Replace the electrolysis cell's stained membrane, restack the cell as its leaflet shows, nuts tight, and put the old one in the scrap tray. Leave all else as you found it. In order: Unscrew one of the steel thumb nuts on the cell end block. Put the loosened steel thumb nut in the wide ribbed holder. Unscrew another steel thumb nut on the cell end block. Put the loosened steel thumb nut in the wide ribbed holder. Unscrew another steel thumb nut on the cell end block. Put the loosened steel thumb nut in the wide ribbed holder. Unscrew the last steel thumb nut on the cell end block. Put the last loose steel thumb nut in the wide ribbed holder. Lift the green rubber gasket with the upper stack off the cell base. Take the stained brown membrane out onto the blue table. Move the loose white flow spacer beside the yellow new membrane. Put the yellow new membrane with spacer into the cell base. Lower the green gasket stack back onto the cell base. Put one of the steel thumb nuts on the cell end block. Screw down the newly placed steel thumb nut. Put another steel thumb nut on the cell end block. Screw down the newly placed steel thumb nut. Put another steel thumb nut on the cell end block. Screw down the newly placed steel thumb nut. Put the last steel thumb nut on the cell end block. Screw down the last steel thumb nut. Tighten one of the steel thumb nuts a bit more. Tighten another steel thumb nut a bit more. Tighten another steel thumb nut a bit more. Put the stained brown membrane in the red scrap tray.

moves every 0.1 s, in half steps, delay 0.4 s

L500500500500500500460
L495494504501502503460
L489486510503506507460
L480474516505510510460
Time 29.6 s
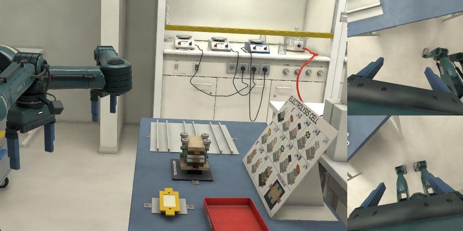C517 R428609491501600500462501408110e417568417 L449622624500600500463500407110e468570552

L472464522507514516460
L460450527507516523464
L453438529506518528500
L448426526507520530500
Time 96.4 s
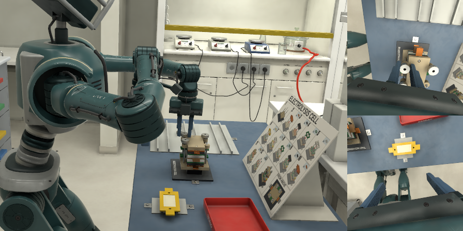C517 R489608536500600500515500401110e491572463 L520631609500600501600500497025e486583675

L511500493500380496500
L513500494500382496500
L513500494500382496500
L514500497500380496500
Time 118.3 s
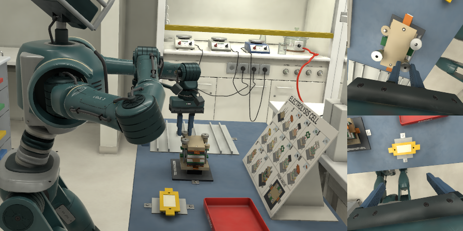C517 R489608536500600500515500401110e491572463 L520629608500600500402500481024e487587674

L497486595500564500500
L495506613498576499500
L494520614500580500500
L495532613500582500500
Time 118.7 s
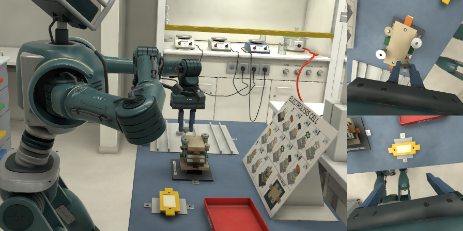C517 R490608536500600500515500401110e491572463 L521625609501600499401500485024e486585675

L497540609500580500500
L497548607500580500500
L498550605501580498500
L496552604501580498500
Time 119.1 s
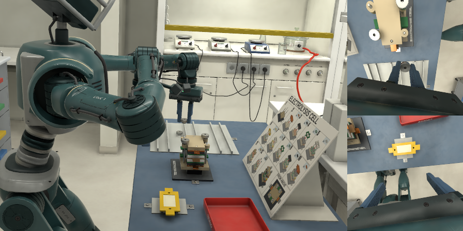C517 R489608536500600500515500401110e491572463 L520625631501600499406501535024e474585689

L496554604500580500500e442498532
L496558599500576500500
L498558589498568499500
L498564556500544500500
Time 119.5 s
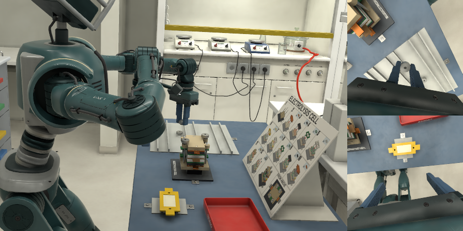C517 R489608536500600500515500401110e491572463 L520634653501600499440501580024e461587700

L499564523501520498500
L501552503
L498534499
L498516499
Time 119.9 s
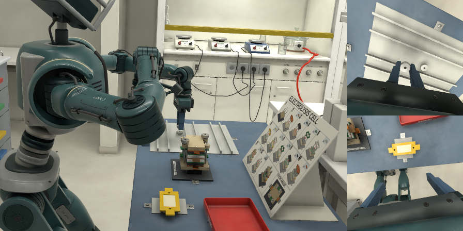C517 R489608536500600500515500401110e491572463 L519646673500600499489501599024e450588705

hold
hold
L500504500500500500518
hold
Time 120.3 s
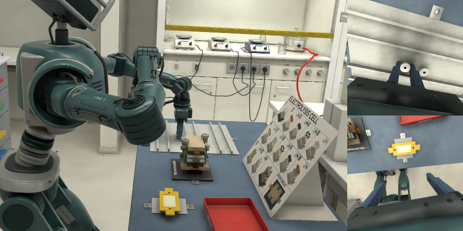C517 R489608536500600500515500401110e491572463 L519657676501600500498500600024e450591705

hold
hold
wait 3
L501498498
L501494498
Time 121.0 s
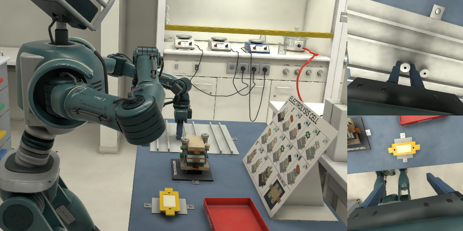C517 R489608536500600500515500401110e491572463 L519657676501600500498500600025e449591705

L501472498
L500448496500506500500
L501430472499534502500
L501426446499564502500
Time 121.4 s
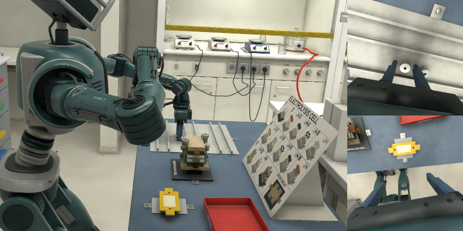C517 R489608536500600500515500401110e491572463 L519658676501600500498500600042e450591705

L503432424500592500500
L503446412500606500500
L503452405499612502500e551484475
L503454405499614502500e553482472
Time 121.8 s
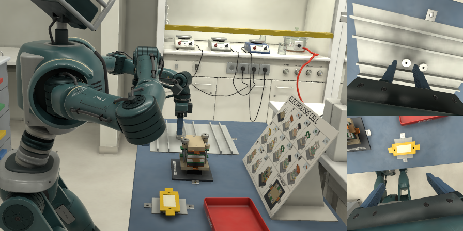C517 R489608536500600500515500401110e491572463 L519649674501600500507500600042e450589705

L502454407500616500500e557480465
L502456407500616500500
L503458405498614499500
L504464403497614501500
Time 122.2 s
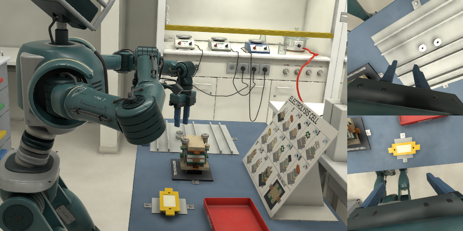C517 R489608536500600500515500401110e491572463 L519636657500600500571500570042e459586701

L504476401499614502500
L503486398500614500500
L504492396498616499500
L504496396498616499500
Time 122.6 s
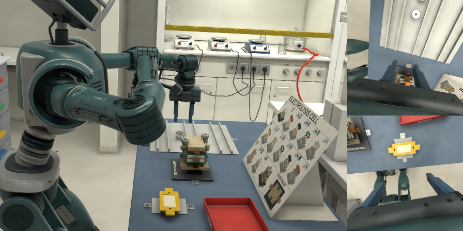C517 R489608536500600500515500401110e491572463 L520627637501600501600499494042e470582693

L504498396500614500500
L504502401500610500500
L502514418498590499500
L501530442498564499500
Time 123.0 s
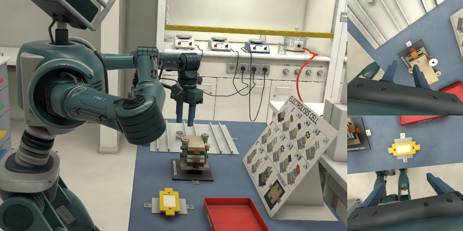C517 R489608536500600500515500401110e491572463 L520623616501600500563500422042e483581680

L501540472500534500500
L501540491
L500526500
hold
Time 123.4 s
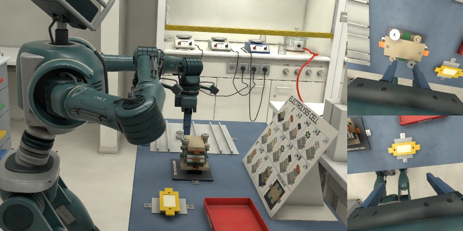C517 R489608536500600500515500401110e491572463 L521624596501600500492501400042e492580665

hold
hold
L500498500500500500460
L500498500500500500460
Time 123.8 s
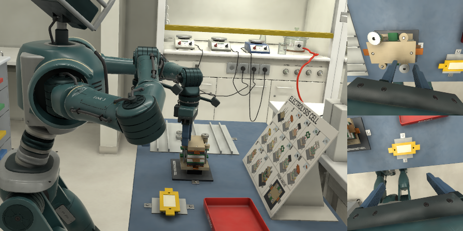C517 R489608536500600500515500401110e491572463 L521631592501600501477501403042e493584662

L500500500500500500464
hold
hold
hold
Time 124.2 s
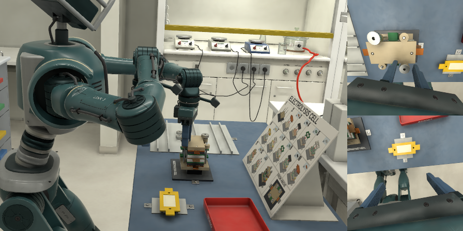C517 R489608536500600500515500401110e491572463 L521631592501600500478501403036e493584662

L501500498498474499500
L501500498498430499500
L498500499500394500500
L499500497499380502500
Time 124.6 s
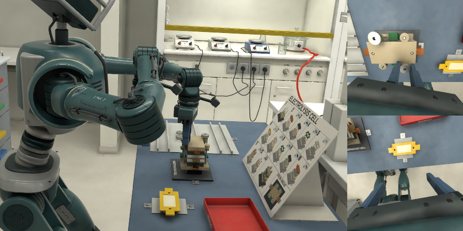C517 R489608536500600500515500401110e491572463 L521631593501600501478501403024e493584662

L500500496500380500500
L499500494498378499500
L500500493498378499500
L503500492498380499500
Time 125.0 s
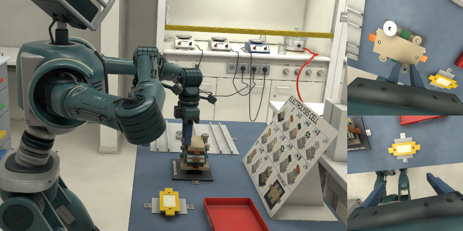C517 R489608536500600500515500401110e491572463 L521631593501600501528500404025e493584662

L506500494500378500500
L508500495499378497500
L507500497499378497500
L507500500501378498500
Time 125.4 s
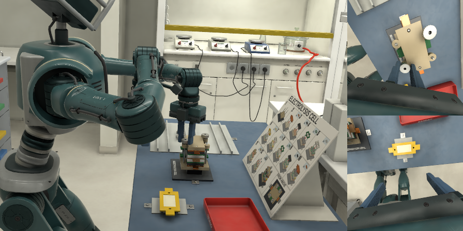C517 R489608536500600500515500401110e491572463 L520631593500600501590500457026e493586662

L506500502501380498500
L503500502503378499500
L501500503503378499500
L502500501500378500500e501488503
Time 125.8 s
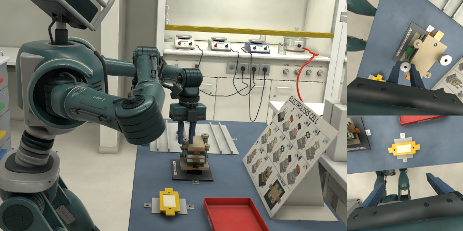C517 R489608536500600500515500401110e491572463 L521631592500600500593500538025e493587661

L500500500500380500500
L498498499500382500500
L499498497500380500500
L500498496500380500500
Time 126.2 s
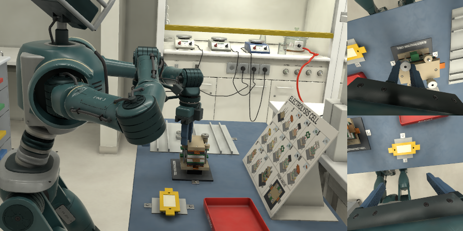C517 R490608536500600500515500401110e491572463 L521631592500600500532500595025e493589661

L500500496500380500500
L500500493500380500500
L503500492499380497500
L506500494499380497500
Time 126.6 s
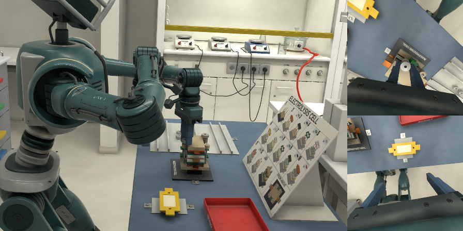C517 R489608536500600500515500401110e491572463 L521631593501600500451500587026e492588662

L507500497499406497500
L507500497500448500500
hold
hold
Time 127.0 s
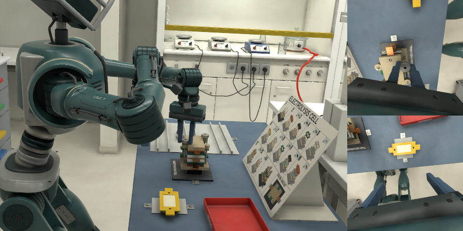C517 R489608536500600500515500401110e491572463 L520631593501600500402501521025e492589661

hold
L506500499499500497514
L506500499499500497508
hold
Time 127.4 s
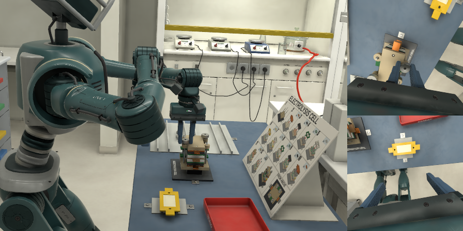C517 R489608536500600500515500401110e491572463 L520631592500600500401500489025e492591661

hold
L500498500500526500500
L500500500500570500500
L502500501500604500500
L500500500499618502500
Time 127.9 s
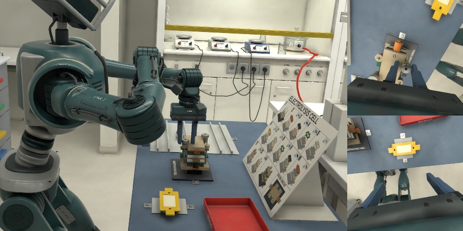C517 R490608536500600500515500401110e491572463 L521631592501600500401501489033e492591661

L500500500499620502500
L502500501500620500500
L502500501498620499500
L502500501498618499500
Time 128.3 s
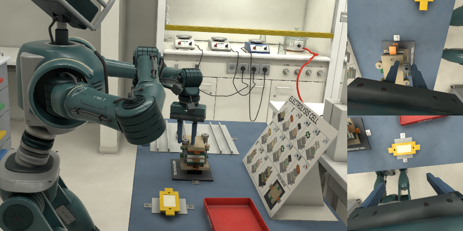C517 R489608536500600500515500401110e491572463 L521631592501600500405501531033e492589661

L500500500500620500500
L500500500500620500500
L500500500500620500500
L500500500500618500500
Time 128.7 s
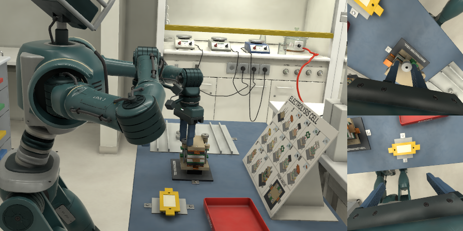C517 R489608536500600500515500401110e491572463 L521631592501600500462501592033e493587661

L500500500500618500500
L500500500499620502500
L500500500499620502500
L500498500500620500500
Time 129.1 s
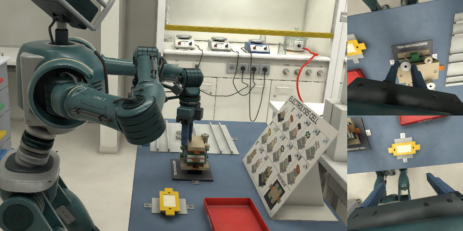C517 R489608536500600500515500401110e491572463 L521631592501600500545500589033e493586662

L500498500498618499500
L500500500498620499500
L501500503500620500500
L502500501500620500500
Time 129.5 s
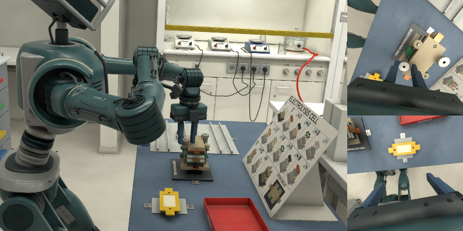C517 R489608536500600500515500401110e491572463 L521631592500600500597500525033e493584662

L502500501500618500500
L500500500500618500500
L500500500500620500500
L500500500500620500500
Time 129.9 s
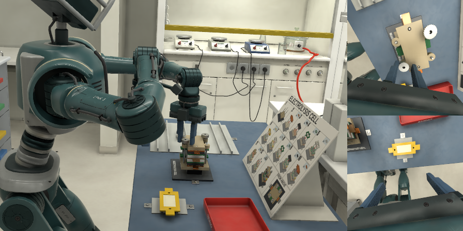C517 R489608536500600500515500401110e491572463 L521631592501600500582499443033e493583662

L500500500500620500500
L500500500500620500500
L500500500500594500500
L500500500500548500500
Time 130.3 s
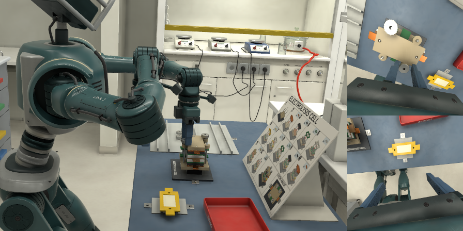C517 R489608536500600500515500401110e491572463 L521631592501600500511500401033e493582662

hold
hold
L500500500502500501467
hold
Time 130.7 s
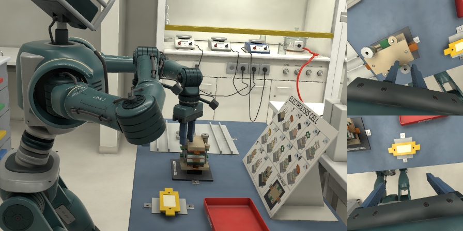C517 R489608536500600500515500401110e491572463 L521631592501600500436501423033e493581663

L500500500500500500500
hold
L502500501500490500500
L502500501500452500500
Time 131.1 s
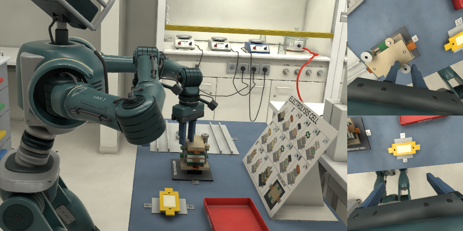C517 R489608536500600500515500401110e491572463 L521631592501600500432501427029e493581662

L502500501500408500500
L502500501501382498500
L500500500501378498500
L498500499500378500500
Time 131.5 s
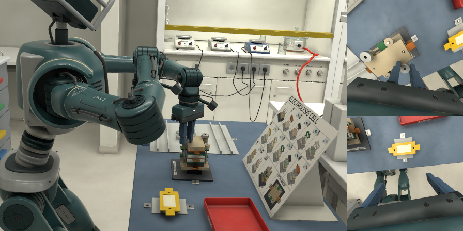C517 R489608536500600500515500401110e491572463 L521631592501600500433500426024e493581662

L499500497499378502500
L500500496500378500500
L499500494498378499500
L500500493498378499500
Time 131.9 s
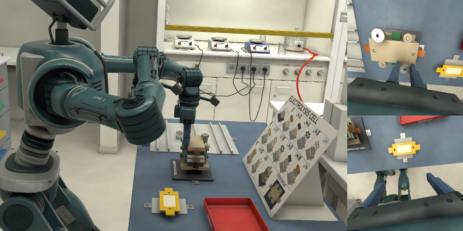C517 R489608536500600500515500401110e491572463 L521631593502600501499501400025e493582662

L501500491498378499500
L502500489499378497500
L505500489499378497500
L506500487498380496500
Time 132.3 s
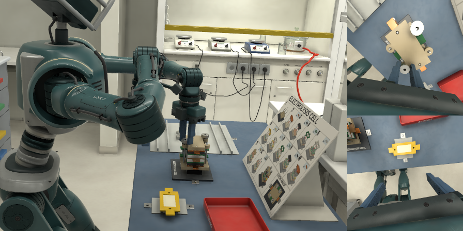C517 R489608536500600500515500401110e491572463 L521631594501600501575500434024e493582662

L507500488498380496500
L510500488498378496500
L512500489498378496500
L514500490499378494500
